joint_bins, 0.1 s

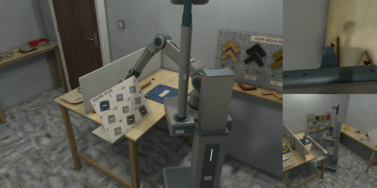R joints -35 60 16 88 31 1 33, 507 521 58, 24 51 -83, -36 -75 -56, 0. Torso joints 600. Base. Camera -1147 396 972, 87 -2 -50, -4 -100 -4

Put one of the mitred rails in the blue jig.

126 124 125 129 130 133 130 0 128 128 128 128
